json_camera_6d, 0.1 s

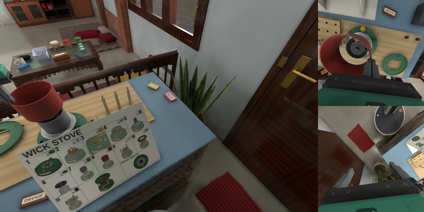R 426 -96 272, 0 68 73, -100 0 0, 110. L -538 -21 517, 0 68 74, -86 37 -34, 1. Base. Head 0 47. Camera 677, 0 -68 -73
{"right": {"position": [0.426, -0.096, 0.272], "rotation": [0.001, 0.730, -0.683, -1.000, 0.000, -0.001], "gripper": 0.110}, "left": {"position": [-0.538, -0.021, 0.517], "rotation": [0.504, 0.638, -0.582, -0.864, 0.369, -0.342], "gripper": 0.001}, "base": [0.000, 0.000, 0.000], "head": [0.000, 0.819]}

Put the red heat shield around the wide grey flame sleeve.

{"right": {"position": [0.426, -0.096, 0.272], "rotation": [0.001, 0.731, -0.682, -1.000, 0.000, -0.001], "gripper": 0.110}, "left": {"position": [-0.535, -0.004, 0.531], "rotation": [0.504, 0.638, -0.583, -0.864, 0.373, -0.339], "gripper": 0.000}, "base": [0.000, 0.000, 0.000], "head": [-0.002, 0.818]}
